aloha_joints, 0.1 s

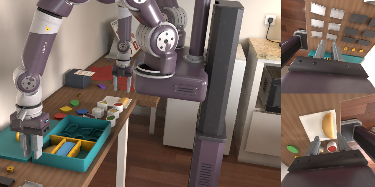R joints 32 30 58 93 -40 0 -83, 289 -334 84, -1 0 -100, -100 -1 1, 56. L joints 38 34 39 85 -1 21 -128, 360 423 148, -1 0 -100, 100 -1 -1, 24. Torso joints 825. Base. Camera -76 1163 669, 16 -92 -37, -98 -20 6
[0.662, 0.596, 0.688, 1.489, -0.015, 0.372, -2.229, 0.25, 0.566, 0.520, 1.009, 1.619, -0.703, 0.000, -1.446, 0.60, 0.825, 0.000, 0.000, 0.000]

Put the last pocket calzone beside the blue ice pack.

[0.661, 0.597, 0.688, 1.489, -0.017, 0.372, -2.228, 0.25, 0.592, 0.535, 1.087, 1.504, -0.724, 0.022, -1.451, 0.60, 0.825, 0.000, 0.000, 0.000]
